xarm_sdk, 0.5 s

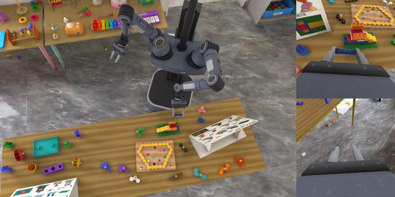R 216 -505 945, 66 -30 -68, -42 -91 0, 42. L 508 98 846, 72 18 -67, 24 -97 0, 63. Base. Camera 1195 -6 2579, -40 -8 -91, -25 97 2
right.set_servo_cartesian([215.8, -505.1, 944.8, -179.8, -46.9, -24.8])
right.set_gripper_position(328)
left.set_servo_cartesian([507.6, 98.4, 845.6, -179.9, -47.9, 14.1])
left.set_gripper_position(485)
base.move(0.0, 0.0, 0.0)

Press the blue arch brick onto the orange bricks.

right.set_servo_cartesian([215.8, -505.0, 944.8, -179.9, -46.9, -24.8])
left.set_servo_cartesian([529.8, 90.6, 877.4, -180.0, -47.8, -7.8])
left.set_gripper_position(408)
base.move(0.1, 0.0, 0.0)
